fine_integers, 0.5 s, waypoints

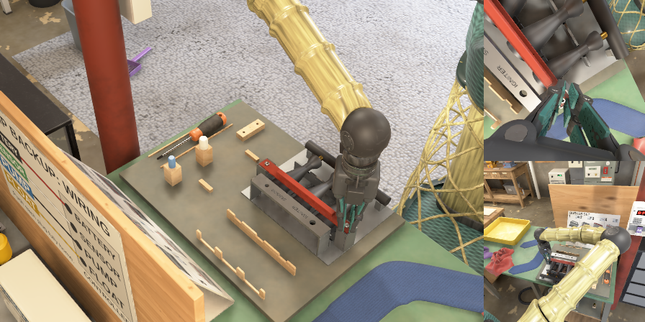R 667 -193 97, 0 0 -100, -40 92 0, 9. Camera 1481 71 1108, -59 -37 -72, -54 84 1
66738,-19259,9735,-6422,30746,-60,948

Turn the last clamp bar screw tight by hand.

66758,-18548,9657,5230,30948,-162,0
